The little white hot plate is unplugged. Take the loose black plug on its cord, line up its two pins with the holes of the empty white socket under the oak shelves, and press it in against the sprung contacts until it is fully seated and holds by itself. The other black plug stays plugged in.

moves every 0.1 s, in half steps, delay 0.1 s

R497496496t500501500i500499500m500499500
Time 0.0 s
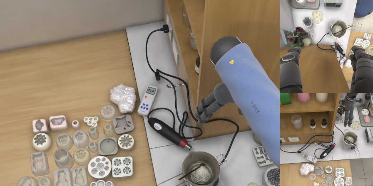C560 R550825412500600499402500483152t500408677i515590678m485590678e569709307

R494496487506498497500t500509500i500491500m500491500
R490496471511494492500t500512500i500488500m500488500
R483494456518492487500t500511499i500489499m500489499e546534444
R478494449524490484500t500508499i500490499m500490499e556548431
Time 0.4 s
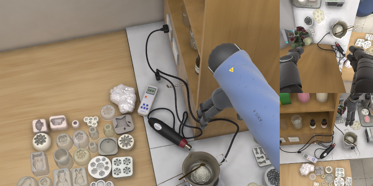C560 R548825407506600507402507479135t500420677i515578678m485578678e575712299

R476498447524490484500t500507500i500489500m500489500e554552431
R474500451524490486500t500506500i500488500m500488500e547552438
R473502458523490488500t500506500i500488500m500488500
R474502460521490491500t500507500i500488500m500488500
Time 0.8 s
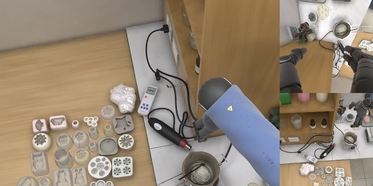C560 R544825399514596524405520475116t500427677i515566678m485566678e583720287

R474504463521492493500t500508500i500488500m500488500e535558450
R475504467521492493500t500509500i500488500m500488500e525536452
R473504470521492493500t500509500i500488500m500488500e513510453
R465508469523490494500t500509500i500495500m500495500e506490446
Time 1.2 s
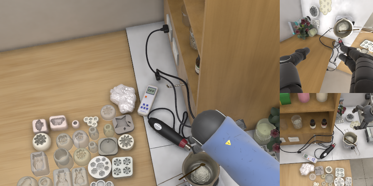C560 R538827391517589542409531473089t500439677i515550678m485550678e590728274

R461512470528490496500t500509500i500495500m500495500e501476441
R455516472532490497500t500509500i500496500m500496500e508494444
R448520480535488501500t500510500e518528447
R441526495537488502500t500505500i500495500m500495500e525554462
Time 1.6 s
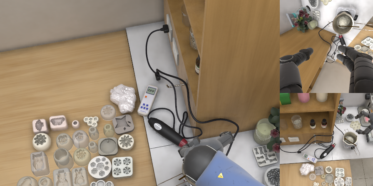C560 R530830387517579559412539473074t500448677i515545678m485545678e590725266

R435532510539490504500t500501500i500499500m500499500e524566482
R430534531537492504500t500504500i500497500m500497500e525588506
R425536550537496504500t500516497i500489498m500489498e525616531
R428532561531500503500t500503500i500501500m500501500
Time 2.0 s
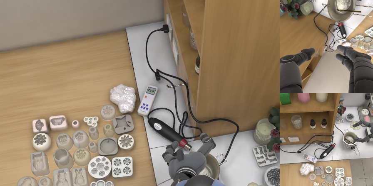C560 R515837393510558581412543480060t500457676i515539678m485539678e597748267

R439528566525502502500
R446522569520504501500
R453516566518506499500
R460512567514508498500
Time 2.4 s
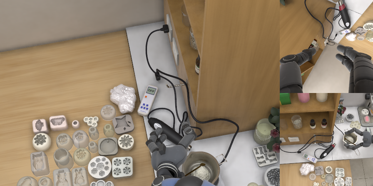C560 R505843406512547588411544488064t500456677i515543678m485543678e597771277

R462512569512510496500e477610560
R463510574511510492500
R460508583511512492500
R468508570505512493500
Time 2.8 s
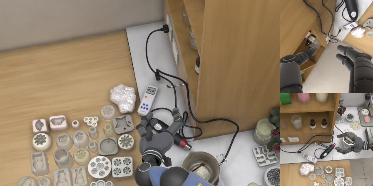C560 R497846422519539590412548498065t500455677i515543678m485543678e592796290

R480500552503510493500
R484496541503508495500
R486498539503508495500e474516544
R487498545503508495500
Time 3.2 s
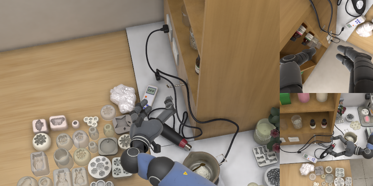C560 R493848434528536589415552506065t500455677i515543678m485543678e582813305

R483502559501512492500
R479500576500516490500
R474504585496518488500
R474502595492520489500
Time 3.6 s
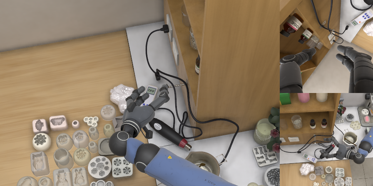C560 R490849448538534586419557513065t500455677i515543678m485543678e575813319

R475506599488522490500
R479506600484522490500
R482504596481522493500
R489506587477520495500
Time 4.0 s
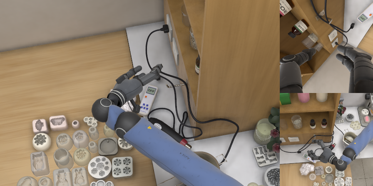C560 R486850469553539575426564519065t500455677i515543678m485543678e555827337

R492506582474516500500
R495508572471512506500
R497510561468510513500
R501510548468508517500
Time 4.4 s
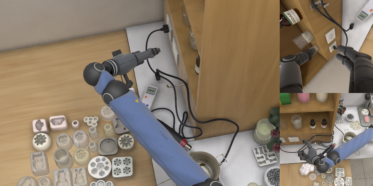C560 R485852487560555559426566513065t500455677i515543678m485543678e529843349

R504514538468506519500
R505516530471502521500
R506516523471500523500
R507516517471500525500
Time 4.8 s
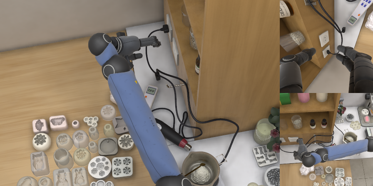C560 R485855496550577539416554499065t500455677i515543678m485543678e499852358

R506516513474500526500
R506516511476500528500
R507518509476500528500
R505516507476498528500
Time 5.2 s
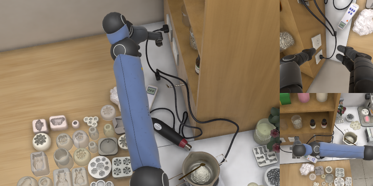C560 R486859499531592523406534490065t500455677i515543678m485543678e482848365

R505516503476496528500
R505512503478496530500
R502512502478498530500
R502508500484498525500
